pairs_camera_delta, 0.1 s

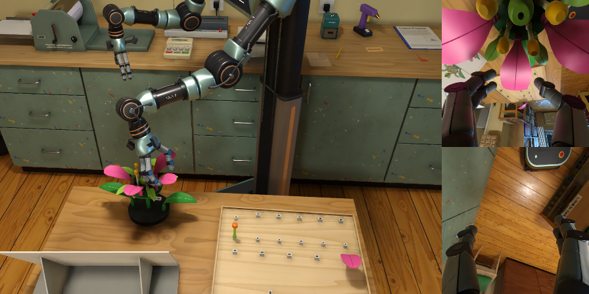R -420 -333 1810, 0 78 62, 44 56 -70, 126, tips 0 -75 146, 12 74 147, -12 74 147. L -180 87 1338, 38 85 37, 49 -52 69, 63, tips 0 41 145, 12 -40 147, -12 -40 147. Base. Camera 1111, 0 -78 -62

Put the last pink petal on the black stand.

R: position x=+0 y=+0 z=+0 rotation rx=+0.1 ry=+0.0 rz=+0.0 | L: position x=+4 y=-7 z=-12 rotation rx=+0.7 ry=+0.8 rz=+0.6 grip=+1 thumb thumb_x=+0 thumb_y=+0 thumb_z=+0 index index_x=+0 index_y=+0 index_z=+0 middle middle_x=+0 middle_y=+0 middle_z=+0 | base forward=+0 left=+0 turn_left=+0.0
